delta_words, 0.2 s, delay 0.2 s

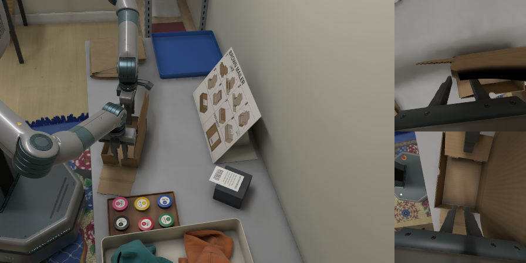R -185 1246 972, 3 99 11, 100 -2 -9, 26. L -171 1234 1173, 0 100 0, -8 0 -100, 52. Base. Camera 2092, 7 74 67, 100 -9 0

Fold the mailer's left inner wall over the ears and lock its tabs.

R left 3 down 15 near 3 tipleft 1 open 2 L down 37 near 2 tipaway 0 close 14 B500500500
